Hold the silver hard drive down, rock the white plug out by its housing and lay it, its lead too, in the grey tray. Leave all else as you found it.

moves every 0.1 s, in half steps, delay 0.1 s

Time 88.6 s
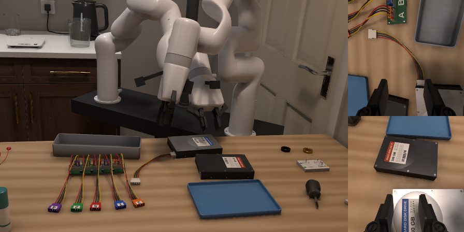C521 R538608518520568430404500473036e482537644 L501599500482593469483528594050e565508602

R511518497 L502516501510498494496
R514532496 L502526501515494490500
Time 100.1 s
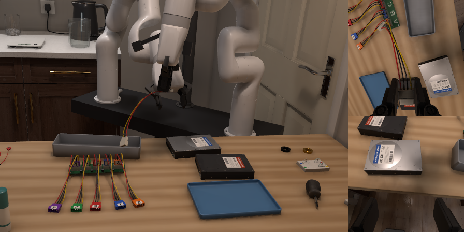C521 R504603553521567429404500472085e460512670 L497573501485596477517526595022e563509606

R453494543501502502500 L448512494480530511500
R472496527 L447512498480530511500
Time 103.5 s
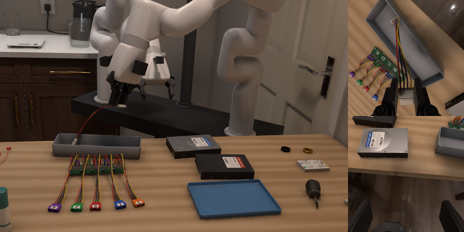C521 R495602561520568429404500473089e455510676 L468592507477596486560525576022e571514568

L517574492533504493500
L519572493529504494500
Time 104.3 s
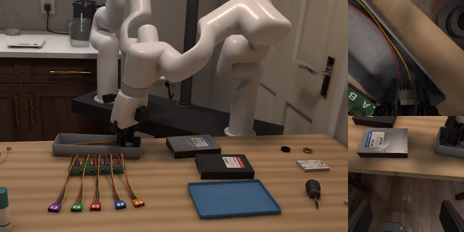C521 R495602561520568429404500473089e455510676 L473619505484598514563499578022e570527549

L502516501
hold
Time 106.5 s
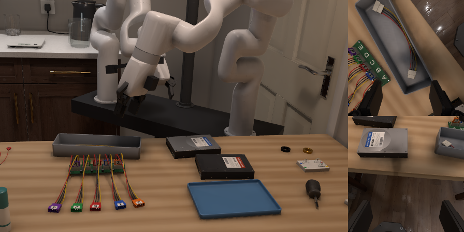C521 R495602561520568429404500473089e455510676 L473593508467594490539524589068e573509580

L495472509486478513500e529494523
L498470506488480513505e546498500
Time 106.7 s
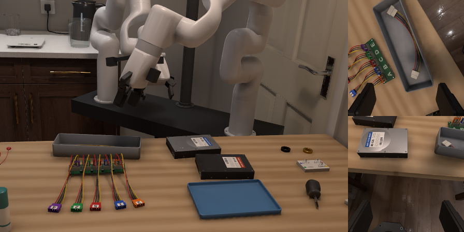C521 R495602561520568429404500473089e455510676 L472590509464591481530531590084e575509583

R500500500 L493458510486480515500
L492464514486480513500
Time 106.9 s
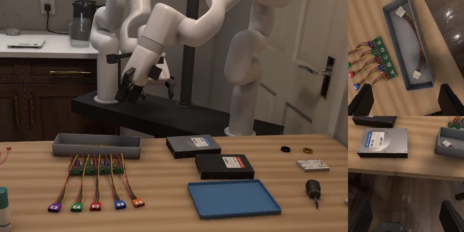C521 R495602561520568429404500473089e455510676 L472587510461588474522536591089e580508584

L496468507487482511500
L496478507492488508500
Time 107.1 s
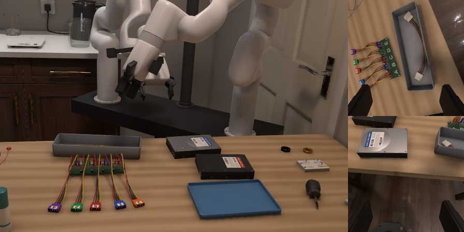C521 R495602560520568429404500473089e455510676 L471583511459585467513542590089e582508585

L498490506
L498494501499498502500
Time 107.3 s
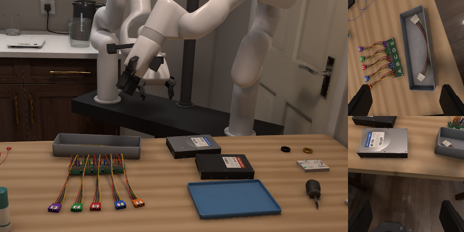C521 R495602560520568429404500473089e455510676 L471581512459583463509544589089e583508585

L501498498
hold
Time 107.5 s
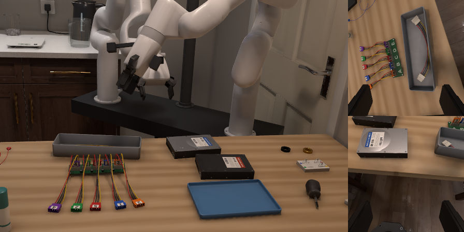C521 R495602560520568429404500473089e455510676 L471581512458583463508544589089e583508585

hold
hold
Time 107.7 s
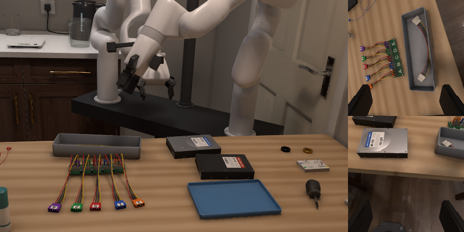C521 R495602560520568429404500473089e455510676 L471581512458583463508544589089e583508585

hold
hold
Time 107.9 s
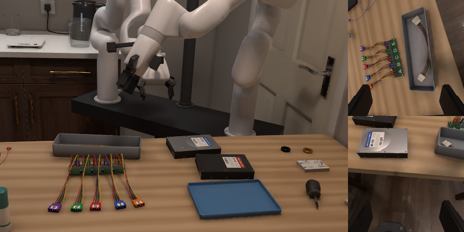C521 R495602560520568429404500473089e455510676 L471581512458583463508544589089e583508585

hold
hold
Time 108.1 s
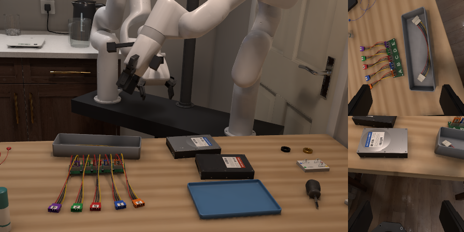C521 R495602560520568429404500473089e455510676 L471581512458583463508544589089e583508585

hold
hold
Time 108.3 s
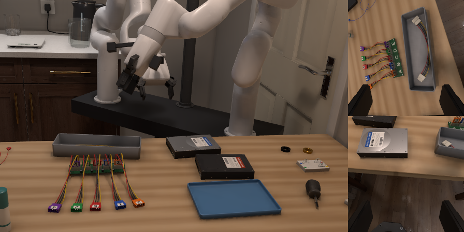C521 R495602560520568429404500473089e455510676 L471581512458583463508544589089e583508585

done
